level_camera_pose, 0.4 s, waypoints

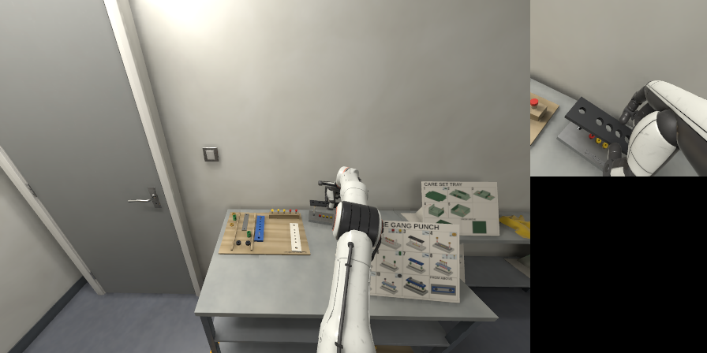R 368 634 850, -4 100 -1, 15 1 99, 24, tips 23 35 156, 24 97 156, 9 63 89, -14 60 80, -31 59 73. Base. Camera 756, 0 46 89, 100 0 0
R592658463496600499515501599024t500500500i500500500m500500500r500500500l500500500 B500500500

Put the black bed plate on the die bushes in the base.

R597663464498600499524501597009t503521491i503480492l501500500
